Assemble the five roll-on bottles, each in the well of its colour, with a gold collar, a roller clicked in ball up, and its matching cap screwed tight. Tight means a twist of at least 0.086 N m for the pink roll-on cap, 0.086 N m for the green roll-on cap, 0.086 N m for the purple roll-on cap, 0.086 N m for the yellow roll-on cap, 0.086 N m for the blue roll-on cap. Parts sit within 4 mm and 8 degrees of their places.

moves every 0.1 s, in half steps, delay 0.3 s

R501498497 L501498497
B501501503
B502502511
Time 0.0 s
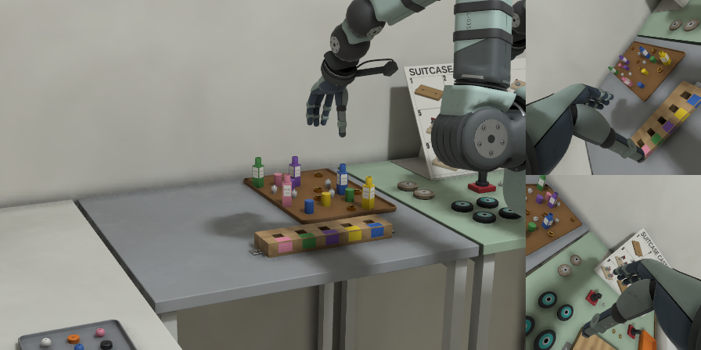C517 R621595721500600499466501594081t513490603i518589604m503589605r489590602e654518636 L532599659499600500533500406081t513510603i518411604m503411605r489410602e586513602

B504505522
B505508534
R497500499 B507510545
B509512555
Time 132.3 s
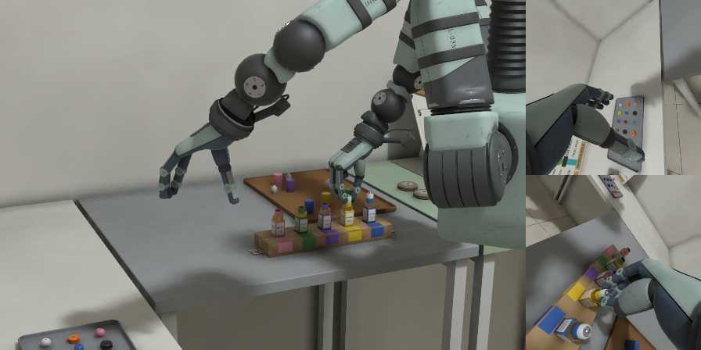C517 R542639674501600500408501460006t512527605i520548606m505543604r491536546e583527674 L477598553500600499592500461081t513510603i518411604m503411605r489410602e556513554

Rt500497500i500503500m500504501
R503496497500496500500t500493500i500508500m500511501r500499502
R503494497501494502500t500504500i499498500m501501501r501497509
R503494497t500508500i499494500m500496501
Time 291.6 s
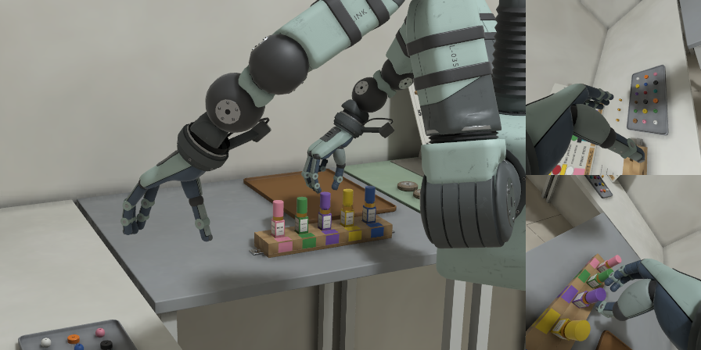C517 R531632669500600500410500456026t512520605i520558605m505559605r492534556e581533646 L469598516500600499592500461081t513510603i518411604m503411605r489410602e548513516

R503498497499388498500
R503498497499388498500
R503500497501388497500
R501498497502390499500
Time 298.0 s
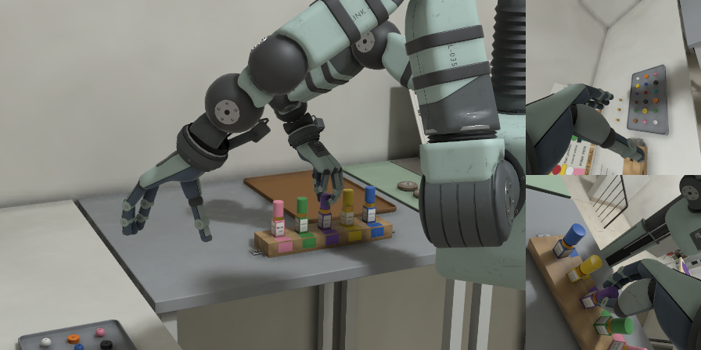C517 R531639669500600500567500426013t512527604i520551605m505554605r492536547e551557644 L469598516500600499592500461081t513510603i518411604m503411605r489410602e548513516

R501498497500502500500t500501500i500499500m500499500
R501498497500504500500t500499500i500501500m500501500
hold
R503498497500490500500t500499500i500501500m500501500
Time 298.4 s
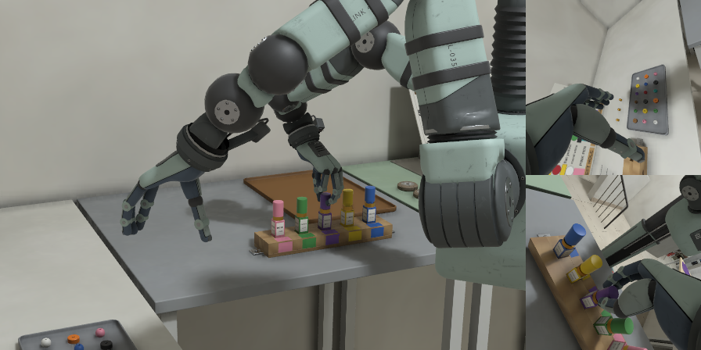C517 R531639669500600500567500426014t512526604i520551605m505554605r492536547e551557644 L469598516500600499592500461081t513510603i518411604m503411605r489410602e548513516

R503496497500466500500i500501500m500501500
R501494497502438499500t500496500i500505500m500505500
R501494497502412499500t500495500i499505500r500499504
R501494497502398499500t501496500m500503500r500498505
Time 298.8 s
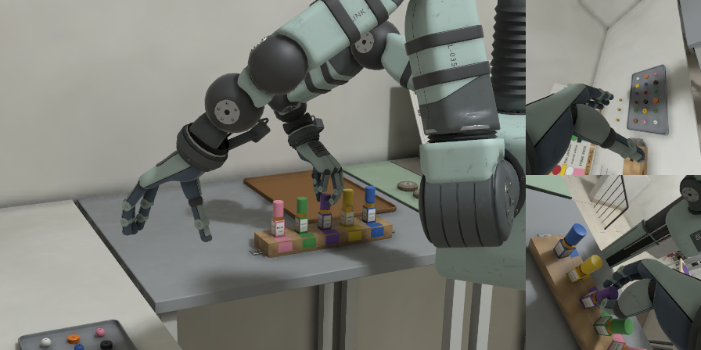C517 R531639669500600500570500428017t512524605i521553605m505555605r492536547e551557644 L469598516500600499592500461081t513510603i518411604m503411605r489410602e548513516

R501494497500392500500m500500499r500498506
R503494497500392500500m500499500r500499505
R502496499500392500500i500501500
R502498499500392500500r500500502
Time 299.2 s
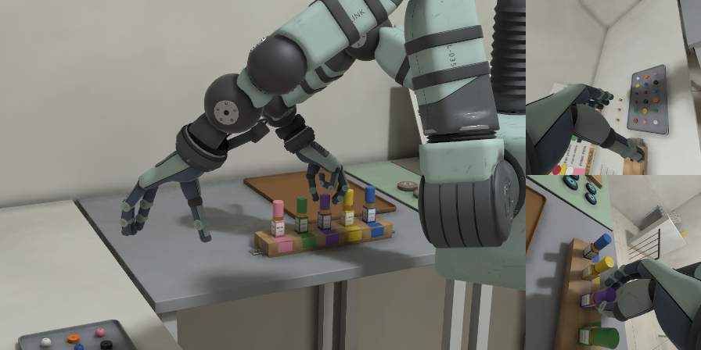C517 R531638669500600500599500485026t512520605i520558605m505560605r492534551e545551632 L469598515500600499592500461081t513510603i518411604m503411605r489410602e548513516

R502498499502392499500
R500498500503392501500
R500498500501390502500e528460469
R502498499500392500500
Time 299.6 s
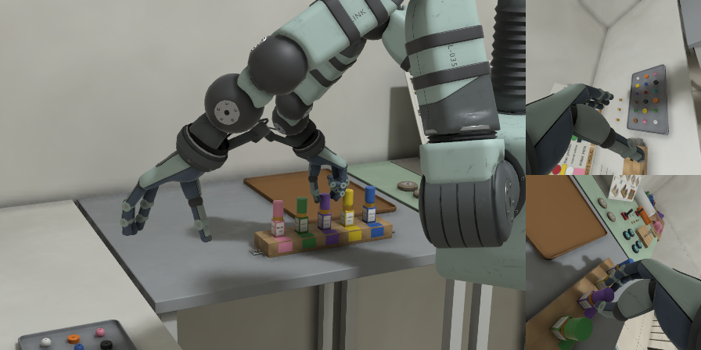C517 R531637669500600499580500560026t513520605i520558605m505559605r492534555e546540621 L469598515500600499592500461081t513510603i518411604m503411605r489410602e548513516

R502498499500392500500
R501498502500392500500
R501500502501394502500
R503500501501398502500e553484556
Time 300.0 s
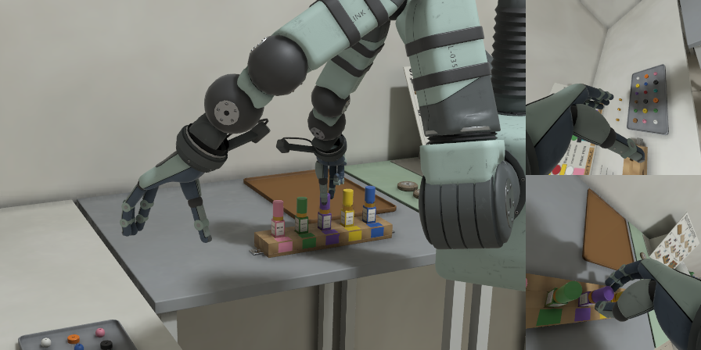C517 R531637668500600499513501599026t513520605i520559605m505559605r492534555e552531614 L469598515500600499592500461081t513510603i518411604m503411605r489410602e548513516

R503500501500402500500e538496548
R501496502502404499500
R500498500500398500500
R503500501500392500500
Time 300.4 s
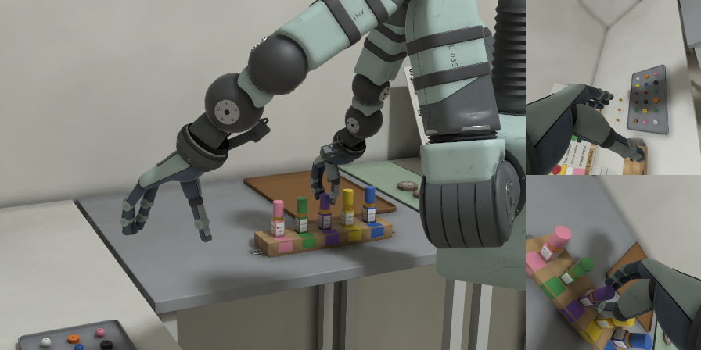C517 R531638668500600499442501581026t513520605i520559605m505559605r492534555e564526624 L469598516500600499592500461081t513510603i518411604m503411605r489410602e548513516

R503500501500390500500
R502498499500390500500
R501498497500390500500
R501498497500390500500
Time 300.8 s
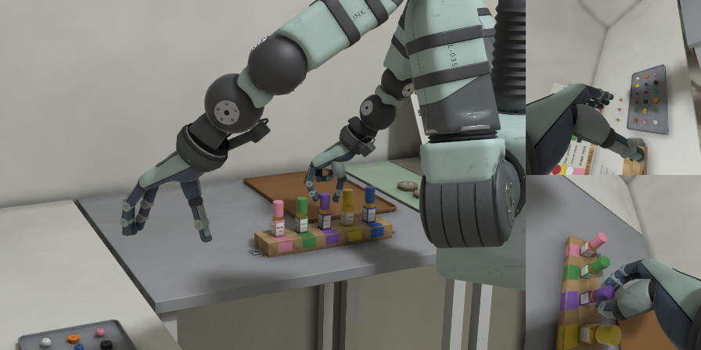C517 R531637669501600500402501520026t513520605i520559605m505559605r492534555e576528639 L469598516500600499592500461081t513510603i518411604m503411605r489410602e548513516

R501500497500392500500
R501500497500392500500
R501498497499392498500
R501498497499392498500
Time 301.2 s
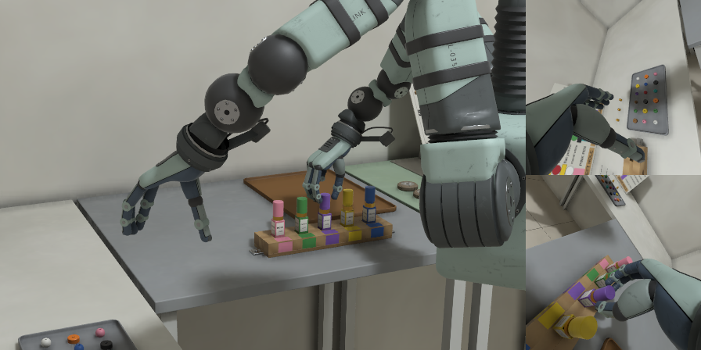C517 R531637669500600500417501444026t513520605i520559605m505559605r492534555e578537649 L469598516500600499592500461081t513510603i518411604m503411605r489410602e548513516

R503500497499392498500
R503502497500392500500
R503502497502392499500
R501502496502396499500
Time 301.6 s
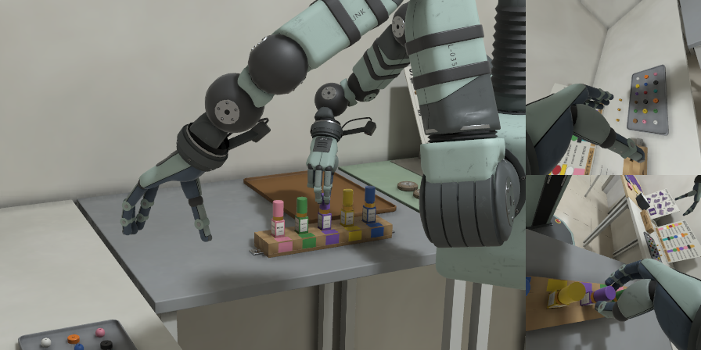C517 R531637669500600500482500402026t513520605i520559605m505559605r492534555e570550654 L469598516500600499592500461081t513510603i518411604m503411605r489410602e548513516

R501502496501412497500e447520469
R502502495499432498500e453502461
R503500497500462500500
Rt500502500m500498500
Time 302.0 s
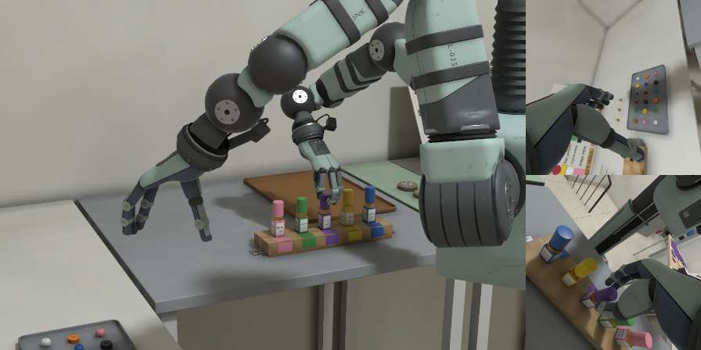C517 R531638669500600501556501417026t513520605i520559605m505559605r492534555e560560653 L469598516500600499592500461081t513510603i518411604m503411605r489410602e548513516

R504498499500502500500t500506500i500496501m500495500
R504498499500504500500m500495500
Rt500505500i500496500m500495500
Rt500505500i500494500m500495500
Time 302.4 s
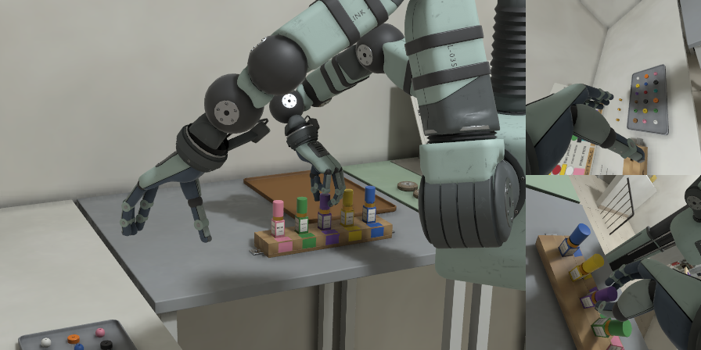C517 R531639669500600500573500432025t513520605i520559605m505558605r492534555e554559648 L469598515500600499592500461081t513510603i518411604m503411605r489410602e548513516

Rt500504499i500497499m500498499
Rt501510497i499495499m500496498r500500498
Rt501515494i499494497m500493496
Rt501511496i499496498m500494497r500500497
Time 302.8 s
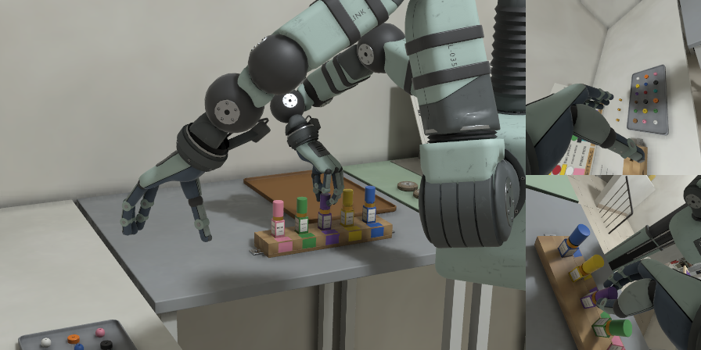C517 R531638669500600500572500431016t513525605i520553606m505554606r492534555e554559648 L469598516500600499592500461081t513510603i518411604m503411605r489410602e548513516

Rt500511496i499494498m500492497
Rt500511497m500493498r500500498
Rr500500498
hold
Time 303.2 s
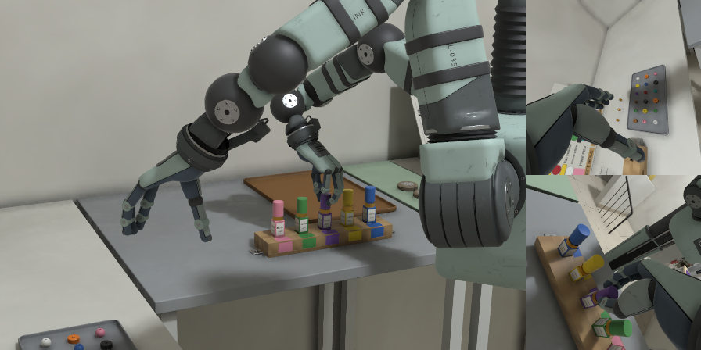C517 R531638669500600500572500431014t513526604i520552605m505554605r492534553e554559648 L469598516500600499592500461081t513510603i518411604m503411605r489410602e548513516

Ri500496499r500500498
R501498497500514500500
R501498497500536500500r500500498
R503500497500564500500
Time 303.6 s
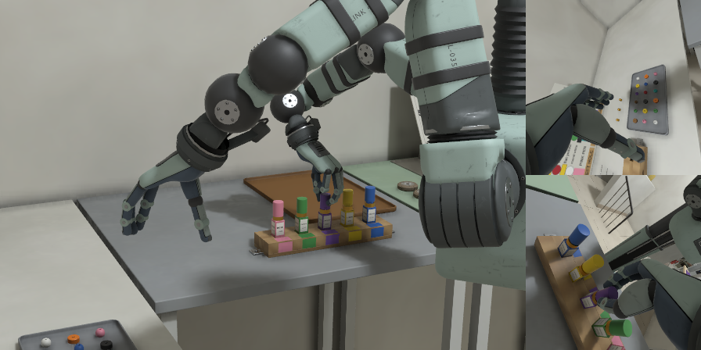C517 R531638669500600500572500431014t513526604i519551605m506553605r492534550e554559648 L469598516500600499592500461081t513510603i518411604m503411605r489410602e548513516

R503500497500588500500
R503498497501602502500m499493497r500501499
R503498497501606502500
R501498497500608500500
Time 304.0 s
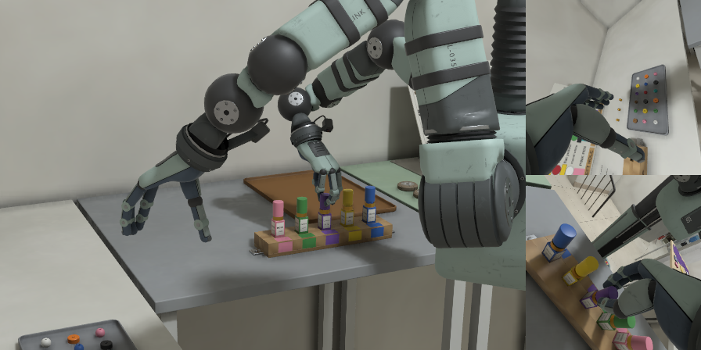C517 R531639669500600500546500411014t513526604i520551605m506554605r492534548e559558652 L469598516500600499592500461081t513510603i518411604m503411605r489410602e548513516

R501498496500606500500
R501498496500606500500t501514496i499495499m500492497r499501499
R501498497501606502500t502515495i499494498
R501498497501606502500t502517494i499493498m500491496
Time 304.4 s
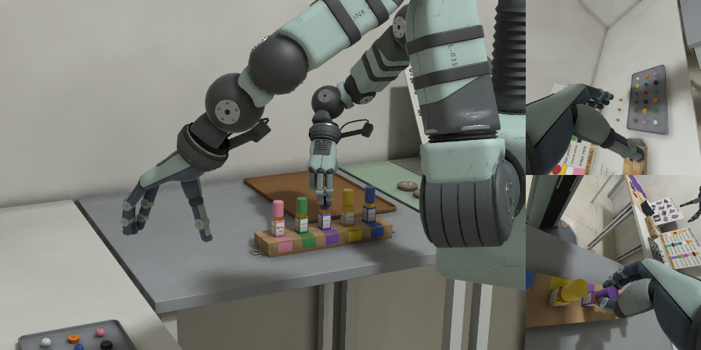C517 R531639669501600500470500405014t513526604i520551605m505553605r492535548e571550655 L469598516500600499592500461081t513510603i518411604m503411605r489410602e548513516

R499498498502606499500r500501500
R499498498502608499500m500490496e526456470
R500498500503606501500i498494498
R500498500501606502500
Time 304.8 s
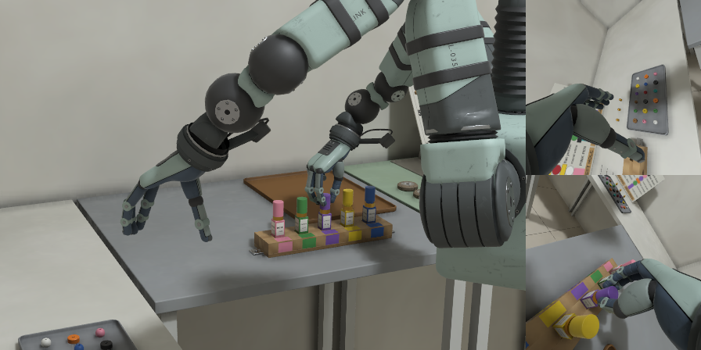C517 R531639668501600499412500453013t513527604i520551605m505553605r491536547e580539652 L469598516500600499592500461081t513510603i518411604m503411605r489410602e548513516

R500498500500608500500
R499498498500604500500
R497498499503596501500e427484428
R497498499501590502500
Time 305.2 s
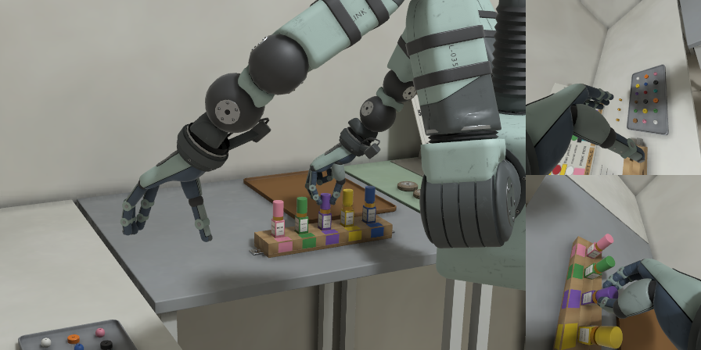C517 R531639668501600499404501529013t513527604i520551605m505553605r491536547e582530644 L469598516500600499592500461081t513510603i518411604m503411605r489410602e548513516

R500498500501592502500
R502498499500594500500t501514495i499494498m499491496
R500498500500600500500t501516495m499490496
R500498500500606500500t501514495m500491496
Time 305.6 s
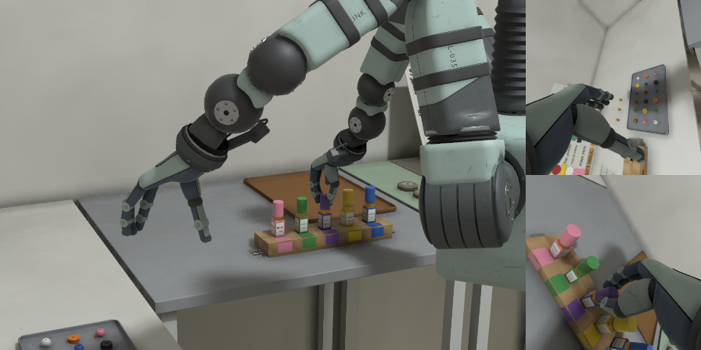C517 R531639668500600499445501583013t513527604i520551605m505553605r491536547e569527630 L469598516500600499592500461081t513510603i518411604m503411605r489410602e548513516

R500498500501608502500t501515495
R503498501501608502500t501516495m500490496
R503498501500608500500
R504500501500608500500
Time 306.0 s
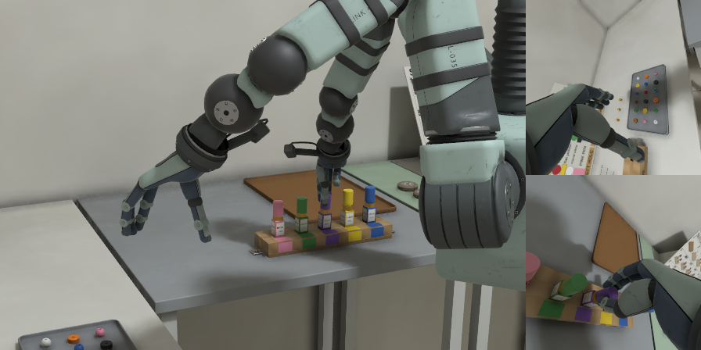C517 R531639668500600499515501599013t513526604i520551605m505553605r491536547e553531616 L469598515500600499592500461081t513510603i518411604m503411605r489410602e548513516

R504500499500608500500
R504500499498606501500
R504500499498590501500
R506500498500572500500t501515495m500491496
